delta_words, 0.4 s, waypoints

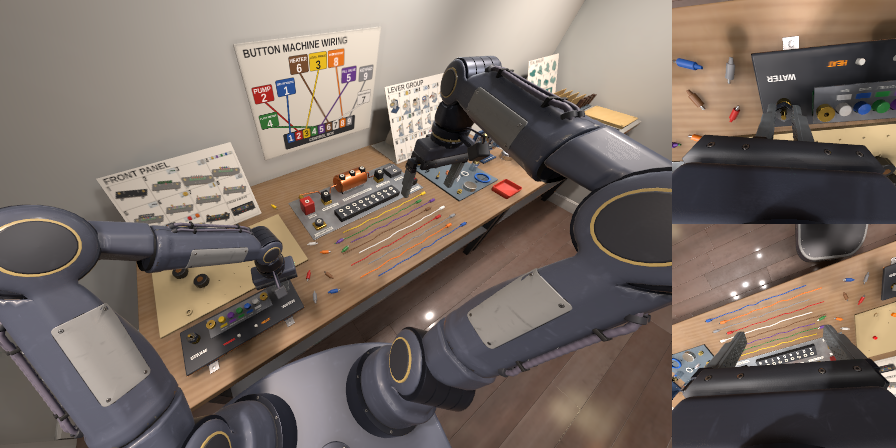R 222 350 423, 0 100 0, -95 0 -31, 110. L -166 639 298, 0 100 0, -93 0 -37, 21. Base. Camera 705, 0 76 66, 100 0 0

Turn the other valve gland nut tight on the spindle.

R right 0 tipaway 0 L right 0 cw 50 close 21 B500500500
